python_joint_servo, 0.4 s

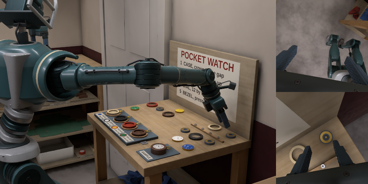R joints 104 65 -119 69 -96 58 -136, 561 -571 61, 34 -26 -90, -59 -81 0, 50. L joints 13 116 23 125 -48 102 -138, 264 322 289, 0 0 -100, 0 -100 0, 110. Torso joints 366. Base. Camera -551 -1231 564, 67 69 -29, 72 -70 -1
right.servo_j([1.820, 1.133, -2.070, 1.196, -1.681, 1.021, -2.376])
right.gripper.move(0.050)
left.servo_j([0.221, 2.017, 0.398, 2.180, -0.837, 1.776, -2.411])
left.gripper.move(0.110)
torso.move(0.366)
base.move(0.000, 0.000, 0.000)

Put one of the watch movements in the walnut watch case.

right.servo_j([1.746, 1.074, -2.027, 0.989, -1.557, 0.979, -2.607])
